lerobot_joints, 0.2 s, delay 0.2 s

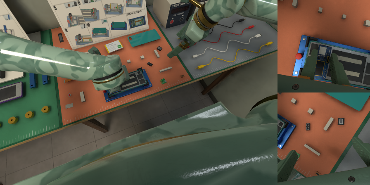R joints 58 77 -52 127 -123 80 -21, 448 -291 118, 31 29 -91, 70 -71 1, 110. L joints 101 7 -112 117 -151 95 90, 413 -13 50, 41 -2 -91, 1 -100 2, 25. Torso joints 271. Base. Camera 150 -22 480, 38 -15 -91, -36 -93 0
{"right_j1.pos": 58.4, "right_j2.pos": 77.2, "right_j3.pos": -52.1, "right_j4.pos": 126.9, "right_j5.pos": -122.9, "right_j6.pos": 79.7, "right_j7.pos": -20.7, "right_grip.pos": 100, "left_j1.pos": 101.3, "left_j2.pos": 6.8, "left_j3.pos": -111.9, "left_j4.pos": 116.6, "left_j5.pos": -151.3, "left_j6.pos": 95.2, "left_j7.pos": 89.5, "left_grip.pos": 23, "t1.pos": 270.7, "forward.pos": 0.0, "left.pos": 0.0, "turn_left.pos": 0.0}

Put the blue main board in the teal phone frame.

{"right_j1.pos": 58.4, "right_j2.pos": 77.2, "right_j3.pos": -52.1, "right_j4.pos": 126.9, "right_j5.pos": -122.9, "right_j6.pos": 79.7, "right_j7.pos": -20.7, "right_grip.pos": 100, "left_j1.pos": 100.4, "left_j2.pos": 6.4, "left_j3.pos": -112.7, "left_j4.pos": 115.9, "left_j5.pos": -152.6, "left_j6.pos": 94.8, "left_j7.pos": 90.2, "left_grip.pos": 19, "t1.pos": 270.7, "forward.pos": 0.0, "left.pos": -0.1, "turn_left.pos": 0.0}
